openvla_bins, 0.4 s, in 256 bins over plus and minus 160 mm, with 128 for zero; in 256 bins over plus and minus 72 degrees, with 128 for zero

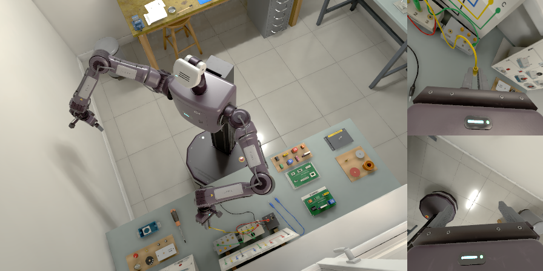R -666 -64 1744, 9 38 92, -84 -47 28, 110. L 22 479 1510, 11 82 55, -65 48 -59, 11. Base. Camera 1729, -9 -39 -92

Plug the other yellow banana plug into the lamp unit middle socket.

128 128 128 128 128 128 255 167 151 113 111 178 134 0 128 128 128
